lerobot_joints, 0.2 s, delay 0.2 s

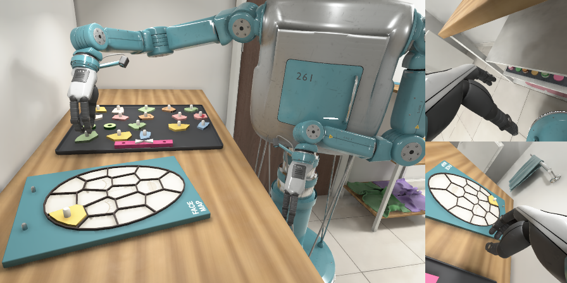R joints -8 73 24 93 89 -62 -26, 450 -536 909, 0 -2 -100, 95 32 0, 18, tips 15 30 124, 24 63 125, 6 63 125. L joints 13 9 -72 109 -22 -92 70, 269 -21 681, -13 0 -99, -99 0 13, 96, tips 15 12 123, 21 -106 124, 4 -106 125. Torso joints 264. Base. Camera 975 -54 1181, -87 -26 -42, -31 95 6
{"right_j1.pos": -7.9, "right_j2.pos": 73.3, "right_j3.pos": 23.8, "right_j4.pos": 92.6, "right_j5.pos": 88.5, "right_j6.pos": -62.1, "right_j7.pos": -25.9, "right_grip.pos": 19, "right_thumb_x.pos": 15.2, "right_thumb_y.pos": 30.2, "right_thumb_z.pos": 124.0, "right_index_x.pos": 24.2, "right_index_y.pos": 63.4, "right_index_z.pos": 125.3, "right_middle_x.pos": 6.4, "right_middle_y.pos": 62.9, "right_middle_z.pos": 125.0, "left_j1.pos": 13.0, "left_j2.pos": 8.8, "left_j3.pos": -71.8, "left_j4.pos": 108.7, "left_j5.pos": -21.8, "left_j6.pos": -91.8, "left_j7.pos": 69.9, "left_grip.pos": 100, "left_thumb_x.pos": 15.2, "left_thumb_y.pos": 11.9, "left_thumb_z.pos": 123.1, "left_index_x.pos": 21.2, "left_index_y.pos": -105.6, "left_index_z.pos": 124.3, "left_middle_x.pos": 4.1, "left_middle_y.pos": -106.2, "left_middle_z.pos": 125.3, "t1.pos": 263.9, "forward.pos": 0.0, "left.pos": 0.0, "turn_left.pos": 0.0}

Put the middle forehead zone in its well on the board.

{"right_j1.pos": -14.0, "right_j2.pos": 67.6, "right_j3.pos": 34.5, "right_j4.pos": 95.4, "right_j5.pos": 86.6, "right_j6.pos": -67.6, "right_j7.pos": -29.6, "right_grip.pos": 19, "right_thumb_x.pos": 15.4, "right_thumb_y.pos": 29.8, "right_thumb_z.pos": 124.2, "right_index_x.pos": 24.2, "right_index_y.pos": 63.9, "right_index_z.pos": 125.3, "right_middle_x.pos": 6.4, "right_middle_y.pos": 63.5, "right_middle_z.pos": 125.5, "left_j1.pos": 13.0, "left_j2.pos": 8.8, "left_j3.pos": -71.8, "left_j4.pos": 108.8, "left_j5.pos": -21.8, "left_j6.pos": -91.8, "left_j7.pos": 69.9, "left_grip.pos": 100, "left_thumb_x.pos": 15.2, "left_thumb_y.pos": 11.9, "left_thumb_z.pos": 123.1, "left_index_x.pos": 21.2, "left_index_y.pos": -105.6, "left_index_z.pos": 124.3, "left_middle_x.pos": 4.1, "left_middle_y.pos": -106.1, "left_middle_z.pos": 125.3, "t1.pos": 263.9, "forward.pos": -0.2, "left.pos": -0.1, "turn_left.pos": 0.0}
